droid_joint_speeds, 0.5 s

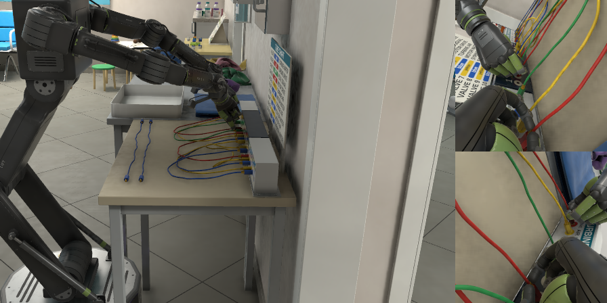R joints 70 -5 -96 45 72 -36 -48, 610 104 32, 53 -18 -83, 0 98 -21, 0, tips 19 36 107, 19 54 107, 7 45 64, -10 43 57, -22 41 52. L joints 74 39 -118 42 3 52 34, 613 283 31, 50 -20 -84, 3 98 -21, 0, tips 20 -37 106, 21 -54 108, 6 -44 64, -10 -43 57, -22 -42 52. Torso joints 463. Base. Camera 464 -1668 597, 6 94 -34, 100 -6 3

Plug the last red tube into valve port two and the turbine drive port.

[-0.03, -0.02, -0.02, -0.07, -0.07, 0.09, -0.02, 1.00, 0.000, 0.000, 0.000, 0.000, 0.000, 0.000, 0.000, 0.000, 0.000, 0.000, 0.000, -0.004, -0.001, 0.002, -0.002, -0.07, -0.01, 0.10, -0.03, 0.04, -0.06, -0.13, 1.00, 0.000, 0.000, 0.000, 0.000, 0.000, 0.000, 0.000, 0.000, 0.000, 0.000, 0.000, 0.000, 0.000, 0.000, 0.000, 0.000, -0.002, 0.000, 0.001]
